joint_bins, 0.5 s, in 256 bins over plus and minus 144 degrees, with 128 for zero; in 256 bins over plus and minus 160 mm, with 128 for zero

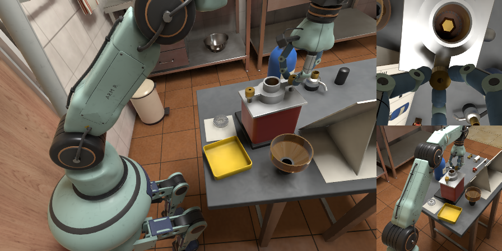R joints 12 34 53 3 92 -67, 550 -110 205, -17 4 -98, 56 82 -6, 19, tips 0 -18 146, 17 10 147, -13 7 144. Torso joints 143. Base. Camera 150 -438 583, 15 66 -73, 89 -41 -20

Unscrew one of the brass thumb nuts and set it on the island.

128 128 128 128 128 74 8 128 128 128 127 127 127 127 128 128 128 128 128 128
